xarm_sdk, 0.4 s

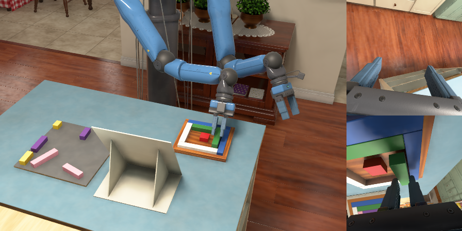R 621 97 63, 57 -29 -77, 46 89 0, 22. L 599 402 106, 60 22 -77, 62 -74 27, 94. Base. Camera 1862 -331 1031, -81 16 -56, 18 98 2
right.set_servo_cartesian([620.7, 97.0, 62.9, 179.9, 39.6, 152.9])
right.set_gripper_position(202)
left.set_servo_cartesian([599.0, 402.2, 105.7, 160.4, -35.4, 51.8])
left.set_gripper_position(850)
base.move(0.0, 0.0, 0.0)

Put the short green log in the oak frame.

right.set_servo_cartesian([622.7, 97.5, 56.8, 180.2, 40.0, 153.1])
right.set_gripper_position(157)
base.move(0.0, -0.2, 0.0)
